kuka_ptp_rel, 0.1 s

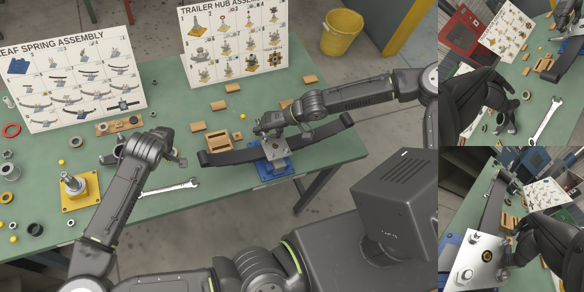R joints 108 31 -125 109 91 -20 10, 481 -7 116, 2 7 -100, 39 92 8, 14, tips 14 20 90, 14 58 92, 5 37 62, -8 34 55, -18 33 50. L joints 132 85 -122 123 89 -60 15, 453 306 233, 1 0 -100, -91 42 0, 6, tips 12 -26 104, 13 -52 105, 5 -36 63, -8 -34 56, -18 -33 50. Torso joints 711. Base. Camera 38 318 988, 45 -17 -88, -30 -95 3

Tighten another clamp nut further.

R: PTP_REL {A1 -0.02, A2 0.06, A3 0.01, A4 -0.01, A5 0.09, A6 0.01, A7 -0.13}
L: PTP_REL {A1 0.00, A2 -0.08, A3 0.00, A4 0.01, A5 -0.02, A6 0.01, A7 0.08}
